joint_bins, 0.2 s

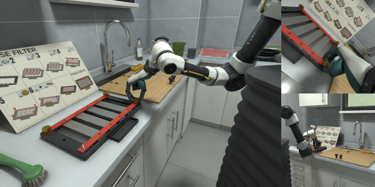R joints -1 22 115 2 -80 35, 429 -360 47, 1 1 -100, 89 -45 0, 17, tips 16 31 124, 24 64 125, 6 62 125, -10 40 59, -21 40 53. Torso joints 356. Base. Camera 489 249 359, -12 -90 -43, -99 14 -2

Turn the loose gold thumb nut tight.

149 97 105 67 98 183 4 128 128 128 128 128 128 128 128 128 128 128 128 128 129 127 128 128 128 128
